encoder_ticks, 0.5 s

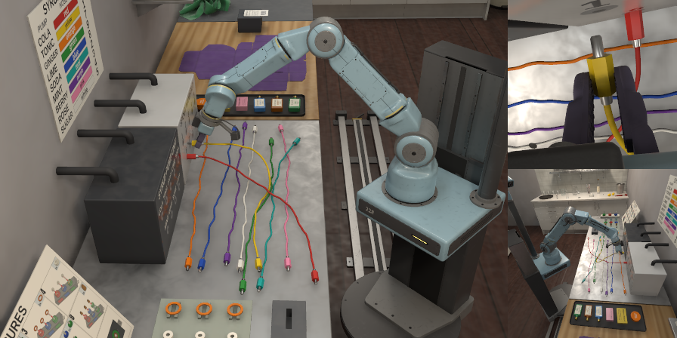R joints 61 38 19 88 -29 36 2, 490 -478 141, 30 -30 -91, -70 -71 0, 16. Torso joints 516. Base. Camera 1356 788 1128, -53 -62 -58, -74 67 -3
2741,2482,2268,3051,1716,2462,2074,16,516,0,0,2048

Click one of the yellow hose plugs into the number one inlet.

2737,2517,2268,2982,1710,2502,2043,0,516,0,0,2048
